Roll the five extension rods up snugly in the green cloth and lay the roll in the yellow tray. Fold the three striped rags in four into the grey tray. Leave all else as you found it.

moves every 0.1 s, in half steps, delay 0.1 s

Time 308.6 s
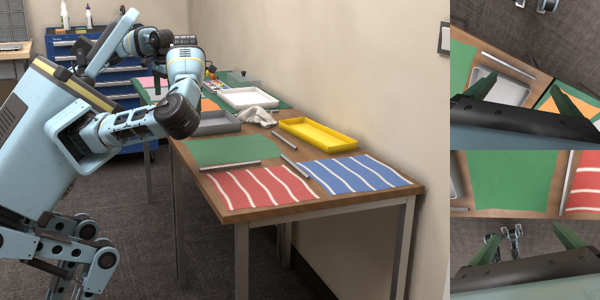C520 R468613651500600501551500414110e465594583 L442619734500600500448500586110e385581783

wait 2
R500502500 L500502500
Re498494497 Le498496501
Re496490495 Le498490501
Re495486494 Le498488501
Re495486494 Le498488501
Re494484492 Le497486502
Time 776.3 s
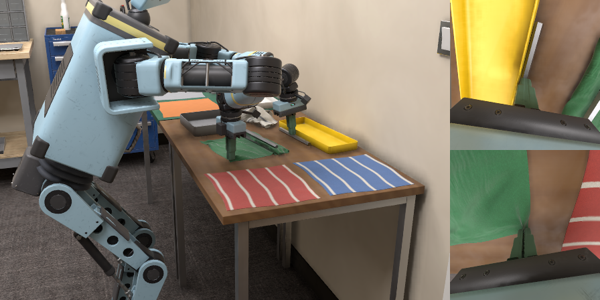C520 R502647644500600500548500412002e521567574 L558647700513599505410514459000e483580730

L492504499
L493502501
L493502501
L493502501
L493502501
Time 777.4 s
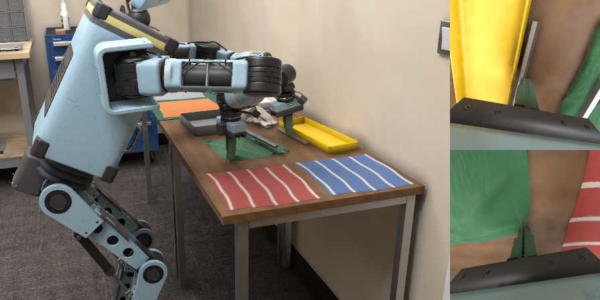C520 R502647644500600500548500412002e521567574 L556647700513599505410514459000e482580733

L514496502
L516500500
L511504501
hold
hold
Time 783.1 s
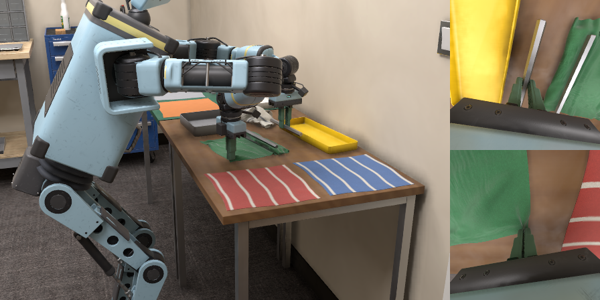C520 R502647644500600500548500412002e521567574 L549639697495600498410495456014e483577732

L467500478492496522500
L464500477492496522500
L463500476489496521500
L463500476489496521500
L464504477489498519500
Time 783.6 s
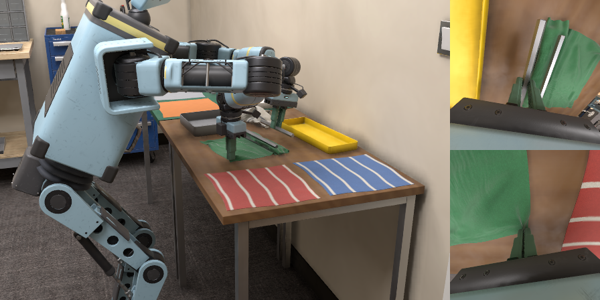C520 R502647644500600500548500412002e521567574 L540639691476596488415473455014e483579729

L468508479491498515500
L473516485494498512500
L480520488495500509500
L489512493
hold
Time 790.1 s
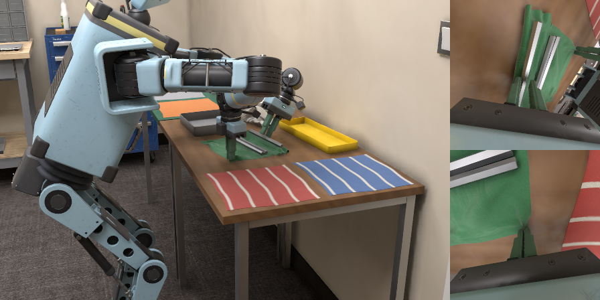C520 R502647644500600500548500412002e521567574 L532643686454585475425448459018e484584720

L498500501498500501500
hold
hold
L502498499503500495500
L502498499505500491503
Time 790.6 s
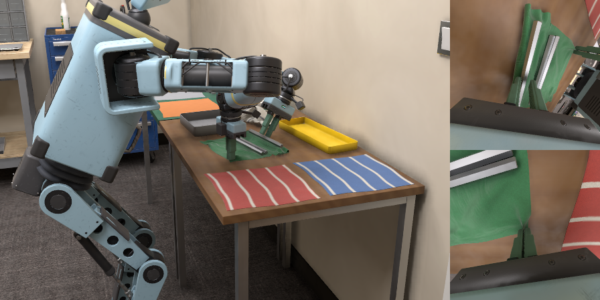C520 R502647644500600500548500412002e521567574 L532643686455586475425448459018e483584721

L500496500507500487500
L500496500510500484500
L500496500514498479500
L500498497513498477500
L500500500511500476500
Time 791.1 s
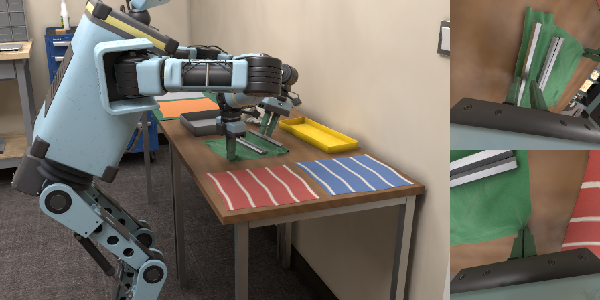C520 R502647644500600500548500412002e521567574 L532642685470594484418466454021e482583732

L500502500513500475500
L500502500513500475500
L502502499513500477500
L502504499511500479500
L500508500511500481500
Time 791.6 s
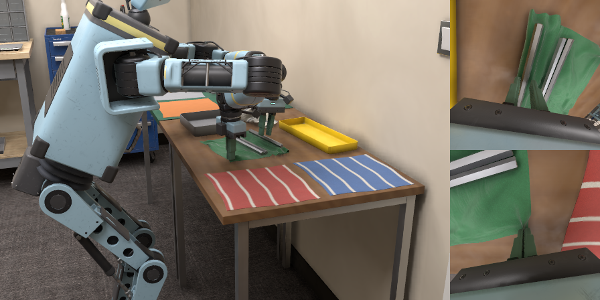C520 R502647644500600500548500412002e521567574 L532642685491600495413490451021e480580739

L500514500509500485500
L500516500506500488500
L500512500
hold
hold
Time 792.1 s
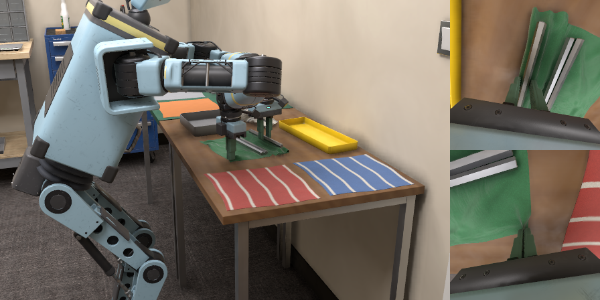C520 R502647644500600500548500412002e521567574 L532645685500600500413500451021e479581740

hold
L500502500
L501504502
L501504502
L500502500
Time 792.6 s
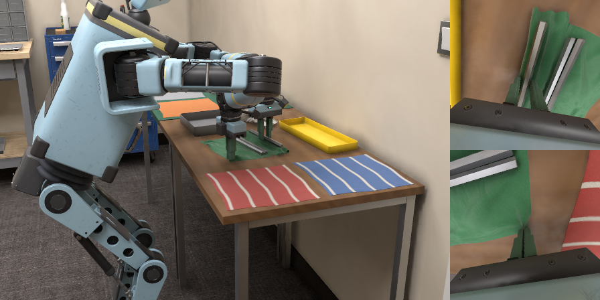C520 R502647644500600500548500412002e521567574 L532646685500600500413500451021e479581740

hold
hold
L500500500502500499490
L500500500502500499490
L500500500500500500490
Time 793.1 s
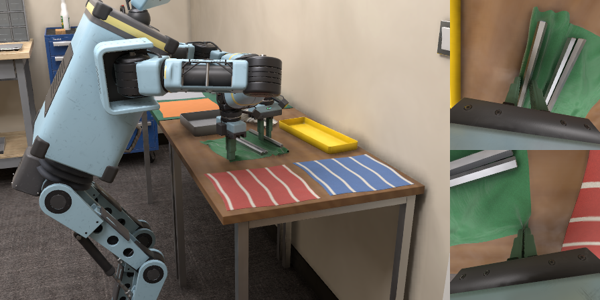C520 R502647644500600500548500412002e521567574 L532646685500600501413501451015e479581740

L500500500500500500493
L500500500500500500493
L500500500500500500493
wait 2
R500500500503500500500 L498490501
R500500500506502501500 L497480500
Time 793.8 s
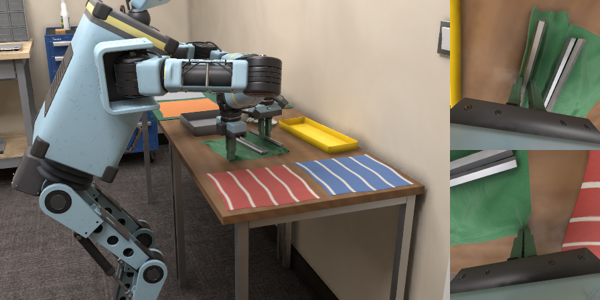C520 R502647644500600500548500412002e521567573 L532646685500600500413500451014e479581741

R500500500510502500500 L496474498
R500500500512500499500 L489476496500500503500
R500500500514500499500e493498472 L471478489
R500498500516502500500 L458484482
R500498500517502502500 L452492481
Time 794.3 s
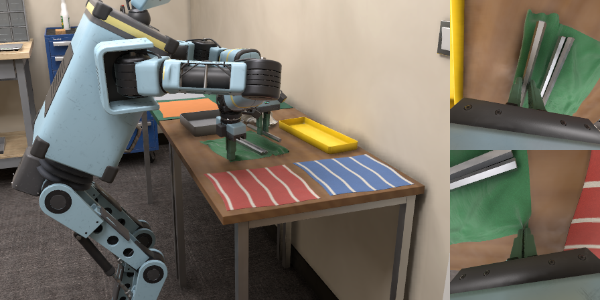C520 R503647644500599511547509412002e519567567 L528640684499600500413499451014e478578743

R500498500517502502500 L454500480
R500500500516502500500 L454504480
R500500500517502499500 L456506479500500500500
R500498500517500499500 L457508481
R500498500516500500500 L460512481e498502501
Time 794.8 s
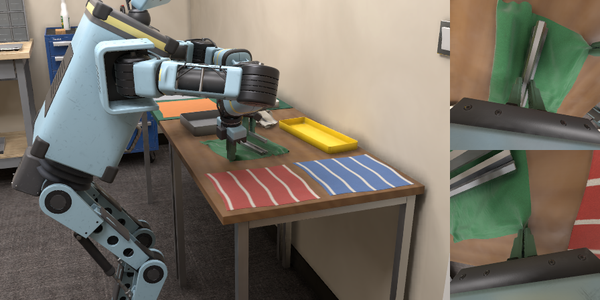C520 R503647644500597526546523414002e516570557 L516640678500600500413500451014e477579745

R500498500516502500500 L468520485
R500500500514502502500 L477526487
R502500499511502501500 L488526491
R500500500507500499500 L498520497
hold
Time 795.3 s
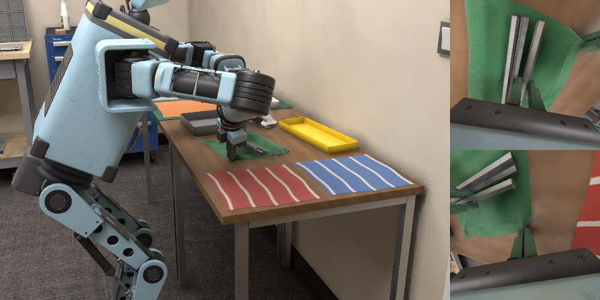C520 R503647644500593537544533417002e512572550 L509646675500600500413500451014e477582744

R500500500
L500500500
hold
hold
L497502500
L496506498
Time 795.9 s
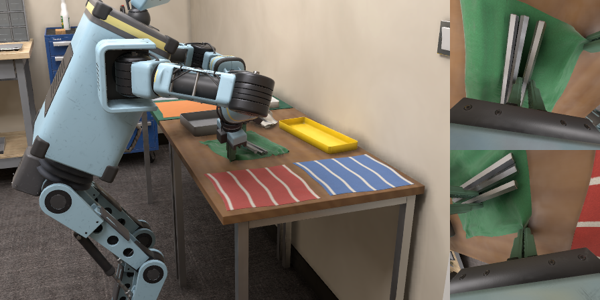C520 R503647644500593538545534417002e512572550 L509647675500600500413500451014e477582744

L497510500499500498500
L499510498
L500506500
hold
L500500500
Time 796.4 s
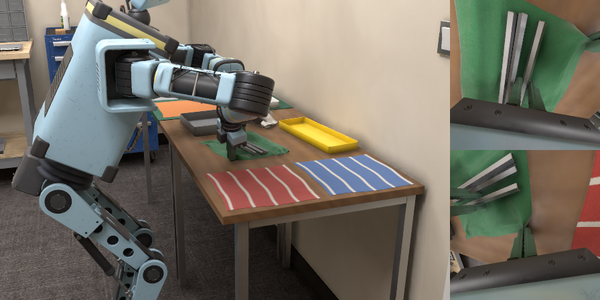C520 R503647644500593538545534417002e512572550 L509649675500600500413500451014e477583744

hold
L500500500500500500504
hold
L499500498501500502510
L499500498501500502504
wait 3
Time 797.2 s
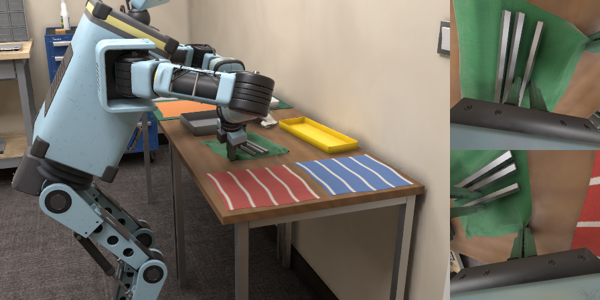C520 R503647644500593538545534417002e512572550 L509649674500600500413500451018e477584744

hold
hold
L500484500
L501472502500500500534
L509472505
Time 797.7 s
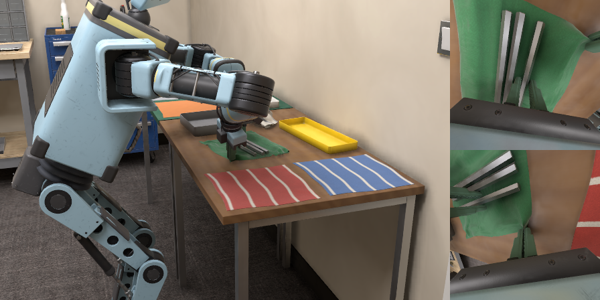C520 R503647644500593538545534417002e512572550 L509647674500600500413500451018e477582744

L517482509500500500540
L524494511500500500535
L523504513
L515504509
hold
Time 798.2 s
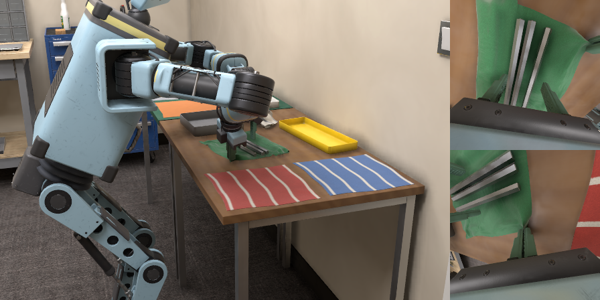C520 R503647644500593538545534417002e512572550 L514644677500600500413500451070e477581745

hold
hold
hold
hold
hold
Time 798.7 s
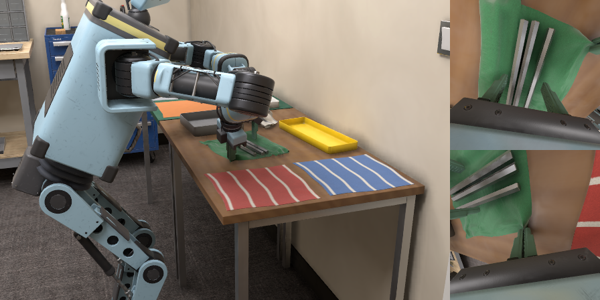C520 R503647644500593538545534417002e512572550 L514644677500600500413500451070e477581745

hold
hold
hold
L503508500499500498495
L504516502
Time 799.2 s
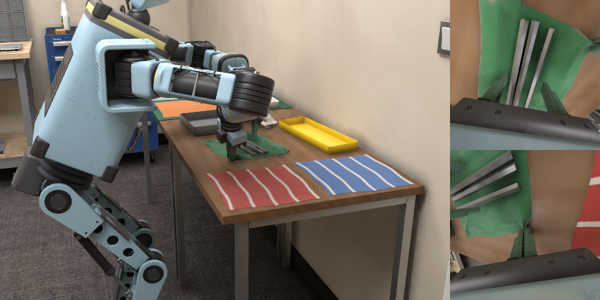C520 R503647644500593538545534417002e512572550 L514644677500600500413500451069e477581745

L504520502
L503516500
L500510500
L500504500
hold
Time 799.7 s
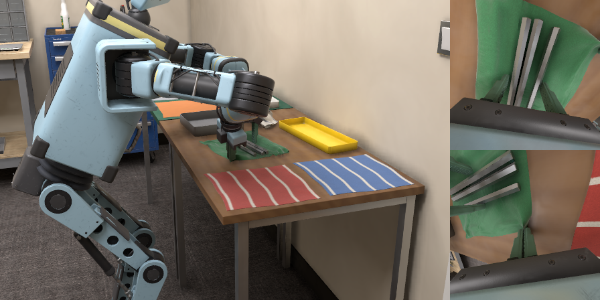C520 R503647644500593538545534417002e512572550 L515648678500600500413500451065e477583745

hold
hold
hold
L499500498500500500497
L497500500
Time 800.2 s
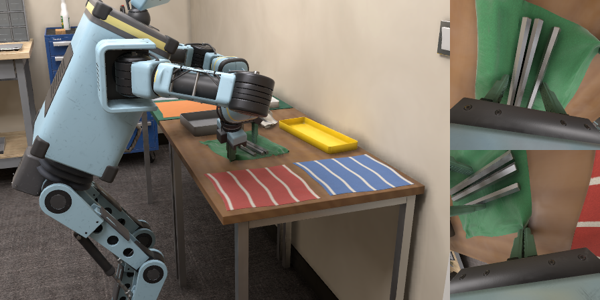C520 R503647644500593538545534417002e512572550 L515648678500600500413500451064e477583744

L496500498500500500497
hold
L496500498500500500497
L496500498
L496500498501500502497
